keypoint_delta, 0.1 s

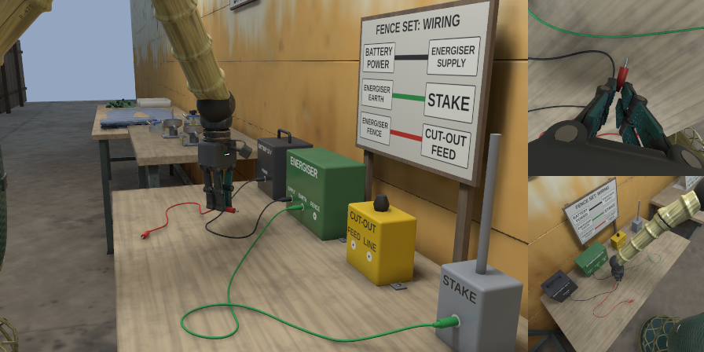R -108 325 1102, 1 100 -1, -58 0 -82, 12. Base. Camera 1235, 0 23 97, 100 0 0

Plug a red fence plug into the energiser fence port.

R536500492492501500509501502
